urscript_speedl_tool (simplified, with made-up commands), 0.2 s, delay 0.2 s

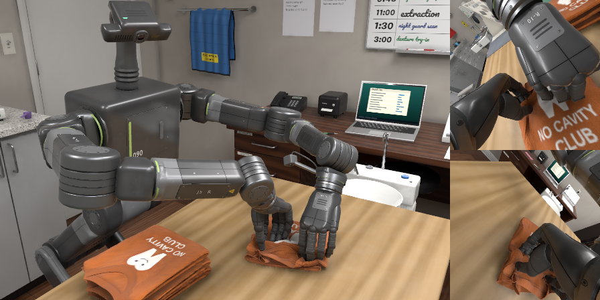R 88 520 827, 4 100 -1, 44 0 90, 20, tips 14 16 125, 21 49 125, 4 53 126, -12 51 122, -28 54 109. L 176 520 771, -5 100 2, 44 1 90, 12, tips 15 -31 126, 22 -58 127, 4 -58 126, -13 -52 122, -28 -54 110. Base. Camera 543, -1 34 94, 100 2 0

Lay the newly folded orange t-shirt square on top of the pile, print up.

right: speedl(in_tool([0.000, 0.000, 0.000, 0.00, 0.00, 0.00]), a=5)
right: rq_move(255)
right: set_thumb([0.008, 0.086, -0.020])
right: set_index([-0.007, -0.036, -0.015])
right: set_middle([0.004, -0.002, -0.007])
right: set_ring([0.000, 0.000, 0.000])
right: set_little([0.000, 0.000, 0.000])
left: speedl(in_tool([0.000, 0.002, -0.001, 0.00, 0.00, 0.00]), a=5)
left: rq_move(255)
left: set_thumb([0.013, -0.103, -0.042])
left: set_index([-0.005, 0.059, -0.023])
left: set_middle([0.002, 0.015, -0.013])
left: set_ring([-0.001, -0.005, 0.002])
left: set_little([0.000, -0.007, -0.004])
set_base([0.000, 0.000, 0.00])
